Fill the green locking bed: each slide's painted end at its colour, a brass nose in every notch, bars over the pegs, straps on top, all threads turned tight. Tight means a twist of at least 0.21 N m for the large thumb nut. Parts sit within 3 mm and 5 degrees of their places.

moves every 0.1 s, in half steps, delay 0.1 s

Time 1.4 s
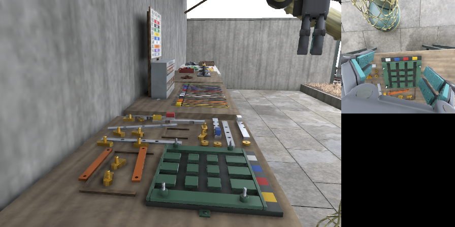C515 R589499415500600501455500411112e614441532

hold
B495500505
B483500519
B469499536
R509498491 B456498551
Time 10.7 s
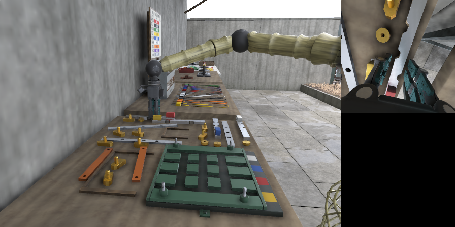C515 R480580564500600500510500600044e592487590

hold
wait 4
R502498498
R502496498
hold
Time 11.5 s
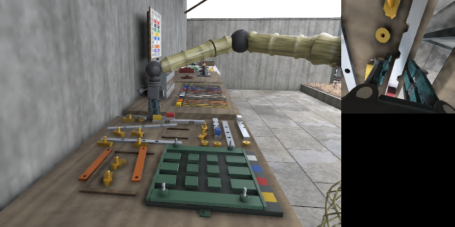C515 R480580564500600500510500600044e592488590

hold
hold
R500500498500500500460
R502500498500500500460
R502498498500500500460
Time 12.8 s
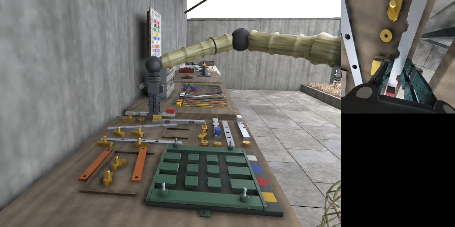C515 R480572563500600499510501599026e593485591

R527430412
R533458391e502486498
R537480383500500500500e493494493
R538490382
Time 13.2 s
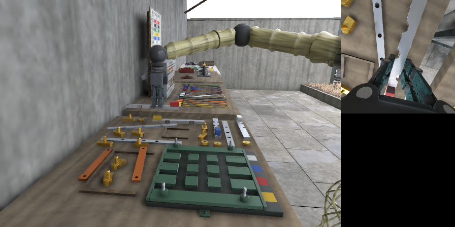C515 R486561544499600500510500599026e594479591

R539492384
R537494387
R537496391
R537496393498500500500
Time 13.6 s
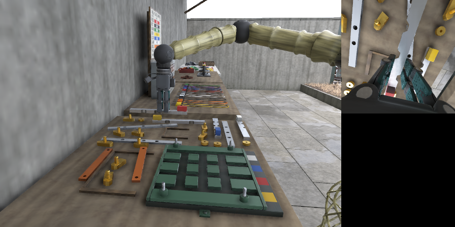C515 R494560519499600500511500599026e591476587

R537494391
R539492384500500502500e467488461
R538492382
R539492386
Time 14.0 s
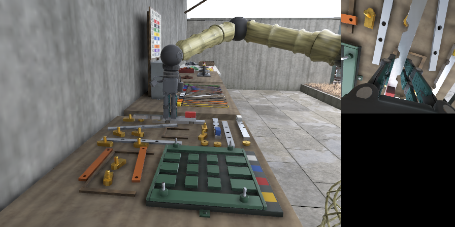C515 R502561495498600500511500599026e585473580

R537494389500500500500
R537494389
R539494386e461490439
R537492389
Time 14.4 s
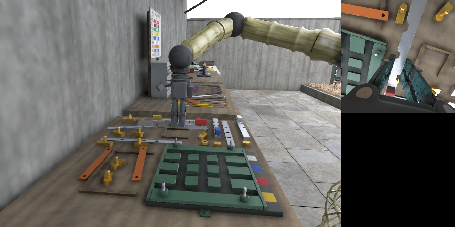C515 R509561471498600501512500599026e576469567

R537494389498500500500
R537492389
R537492389500500502500
R537492389
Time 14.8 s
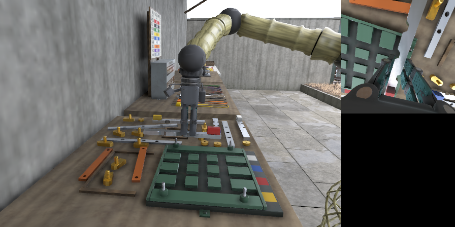C515 R517561447498600500512500599026e567467552

R537492389e467496416
R537494389e469500414
R537500391
R534510401
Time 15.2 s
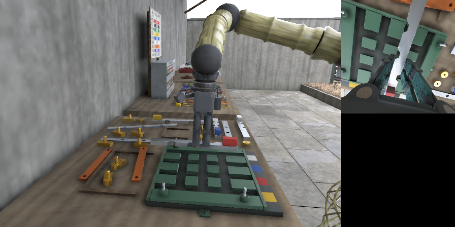C515 R525561422497600501512500599026e560465533

R529522419
R520532446498502502500
R508538475
R502530496500500500500
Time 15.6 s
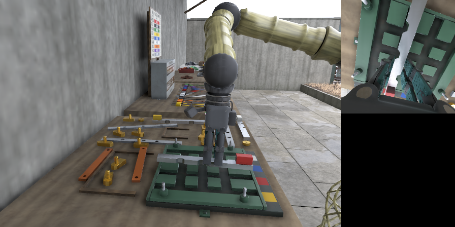C515 R530568406496600501513500599026e555466517

hold
hold
hold
R502494500
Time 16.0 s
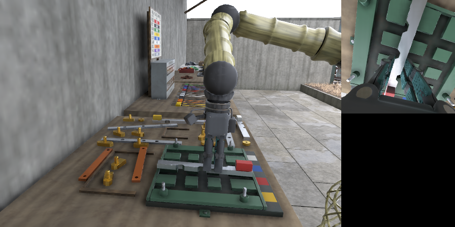C515 R530571407497600501513500599026e555469515

hold
hold
R500496502
hold
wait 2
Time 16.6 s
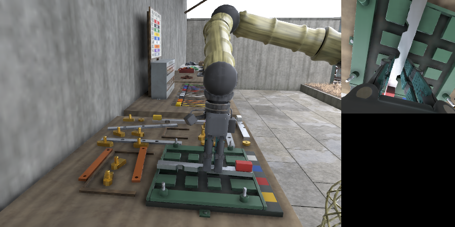C515 R530571407497600501513500599026e555469515

hold
R504498500
R506502500500498500500
R504508500
R502508500
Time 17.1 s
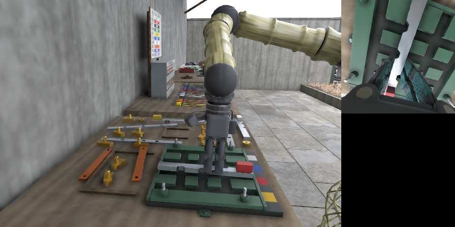C515 R530572407497600501512500599026e554469515

R504504500
R506498500
R504498500500500498500
R502502500500500496500
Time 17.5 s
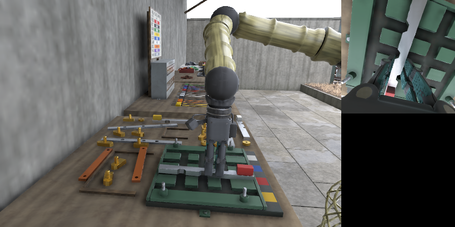C515 R531574407497600501512500599026e554470515

R500504500
R500504500500500498500
hold
hold
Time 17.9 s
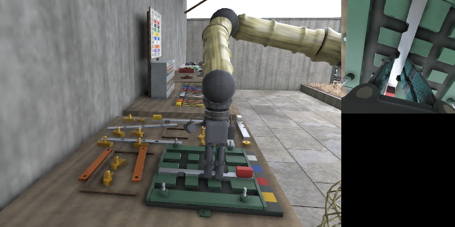C515 R531576407499600500512500599026e554472515

hold
R500498500500500500518
hold
hold
hold
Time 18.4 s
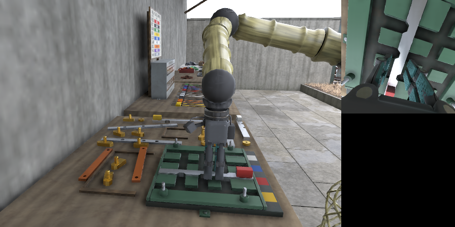C515 R530576407499600500512500599044e554472515

R502490500
R502468502
R498450520
R490442549
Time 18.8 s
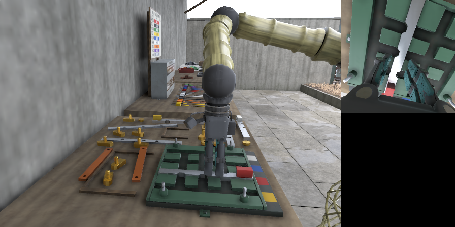C515 R531571407499600500512500599044e554470515

R484452580e523484580
R480472602
R479492612
R477496614
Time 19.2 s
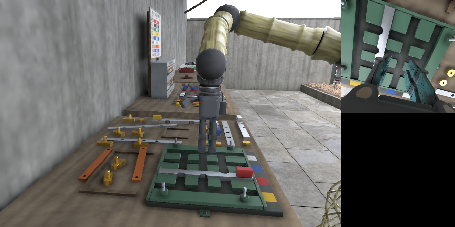C515 R527563426499600500512500599044e559466531

R479498614500498500500
R479500614
R479500614e541514587
R479500614e545516587
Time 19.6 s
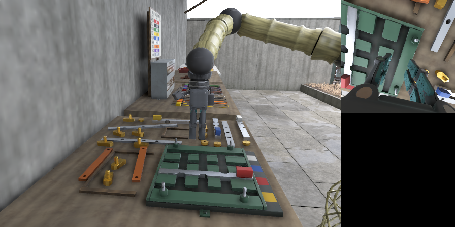C515 R523563451499600499511501599044e568467553

R479500614e547514580
R479498614502498500500e548512574
R479498612e550514572
R479500612
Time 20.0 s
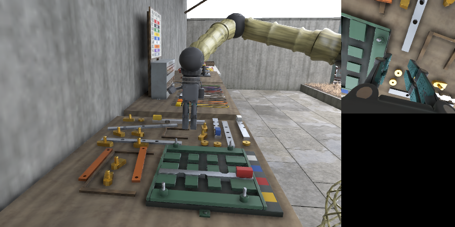C515 R518563476499600499510501599044e578470571

R479500614
R479500614
R479498612
R479500612502498500500
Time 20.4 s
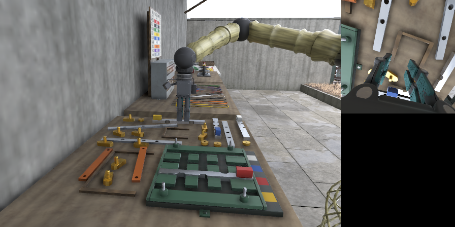C515 R514563501500600499510501599044e590473586

R479500612e548524548
R479498612
R479500614500500500500
R479502612
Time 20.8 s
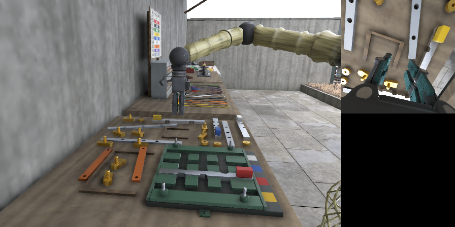C515 R509563529500600499509501600044e603479598

R482510600
R485524584
R491536557
R494540527
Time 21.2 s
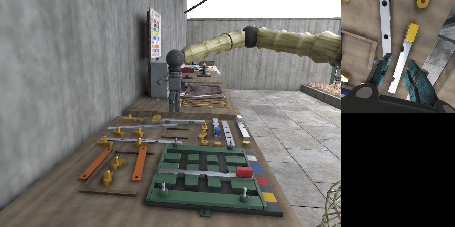C515 R506567547500600499509501600044e608481602

R498530504
R500514498
hold
hold
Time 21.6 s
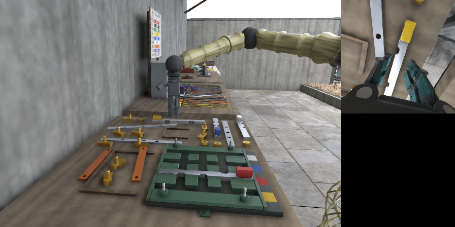C515 R505573549500600499509501600044e608483602

R502498498
hold
hold
R500496496
hold
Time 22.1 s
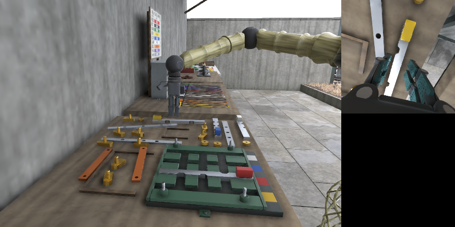C515 R505573549500600499509501600044e608483602

hold
hold
R502510498500498500495
R502520498
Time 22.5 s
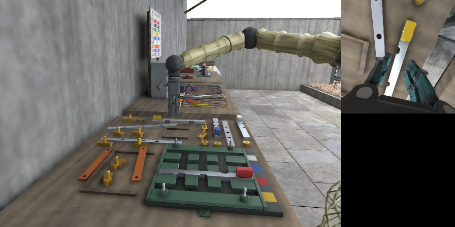C515 R505572548500600499509501600044e608483602

R500526500
R500526500
R502522498
R502514498
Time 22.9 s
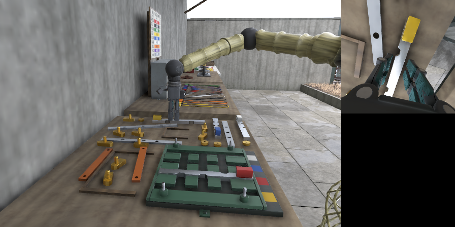C515 R505579548500600499508501600039e607485602

R500508498
R500504498
hold
hold
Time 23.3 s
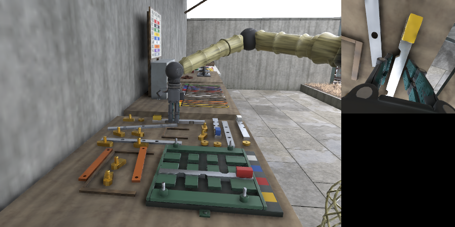C515 R505580548500600499508501600039e606485601

hold
R502498500502498500461
hold
R500500498500500500500
hold
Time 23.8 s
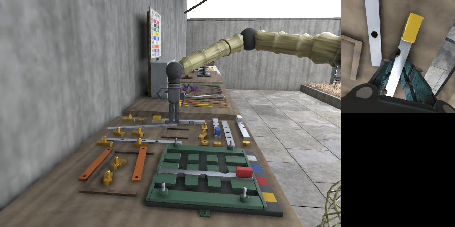C515 R505580549500600500507500600026e606485601

hold
hold
R500486498e504504504
R500464498
R503434484500496500500
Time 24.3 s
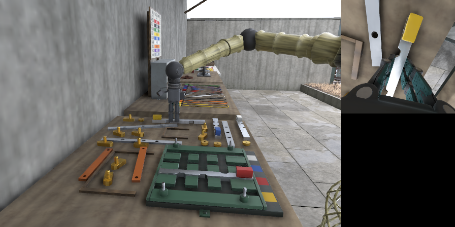C515 R505579549500600500508500600026e607485602

R507402461500488500500
R510406429500476500500
R514436397502460500500
R518468378502448502500
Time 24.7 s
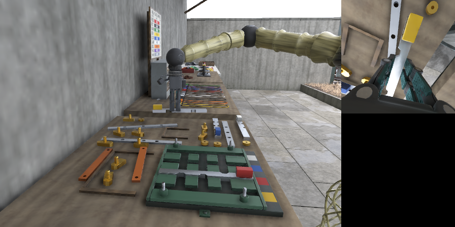C515 R507563536500600500489500599026e605479599

R520484372500442502500e457488463
R520490372500438500500e453492460
R520492374500434500500
R518496380500430500500
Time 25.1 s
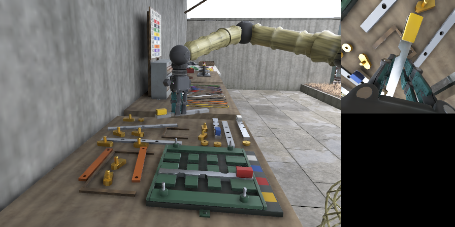C515 R510561511500600501451499587026e597476592

R519498384500428500500
R518494380500426500500
R520492376500424500500e444494434
R520492376502422500500
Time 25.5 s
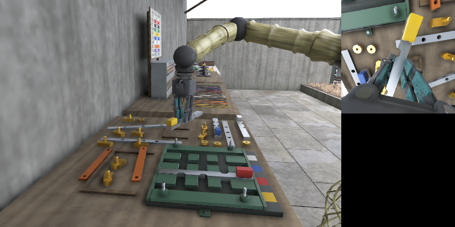C515 R514561486499600501412499547026e585473580

R518494380502422500500
R518492380500424500500
R520494380500424500500
R520492378500424500500e451504416
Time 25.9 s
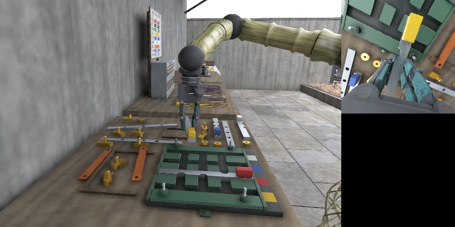C515 R518561459499600502401499489026e573471563

R518492378502424500500
R518494378502426500500
R518494378500430500500
R520494378500432500500
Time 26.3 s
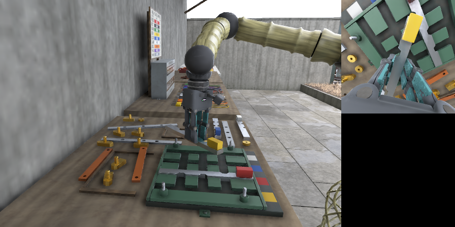C515 R521561433499600502423500436026e562472543

R520494380502434500500
R518494380502438502500
R518496380500444502500e476518398
R519508390500452500500e480524403
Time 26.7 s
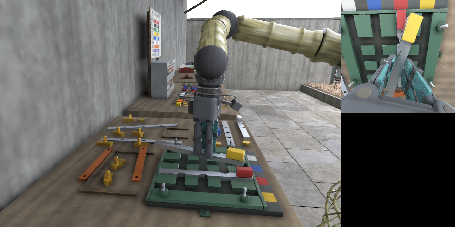C515 R525561406498600503464502407026e555473520

R514524407500462500500
R509536435500476500500
R506540469500490500500
R502530496
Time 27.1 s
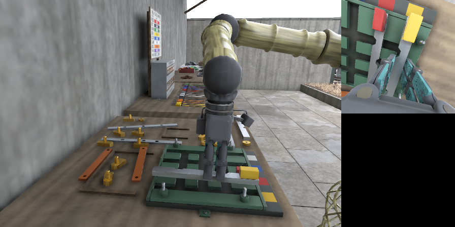C515 R528568388498600503488503401026e551479502

R500512504
hold
hold
R500492502
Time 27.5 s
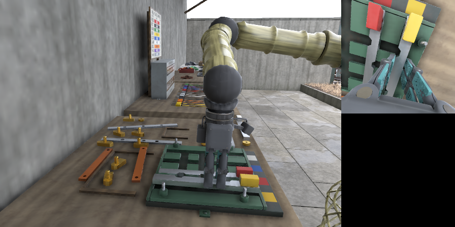C515 R528572388498600503488502401026e550481500

hold
R498494506
hold
hold
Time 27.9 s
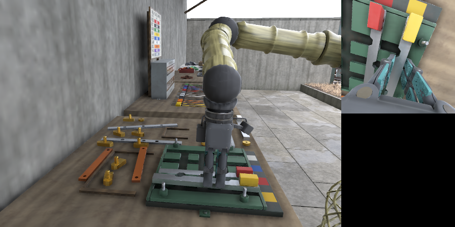C515 R527572389498600503488502401026e550481501

hold
R502496498498500502500
R504500496496500502500
R504504498
R502506500
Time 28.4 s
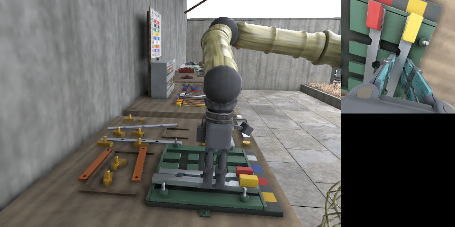C515 R528572388497600501488501401026e550482501

R504504500
R506500500
R506498500
R502502500500500496500
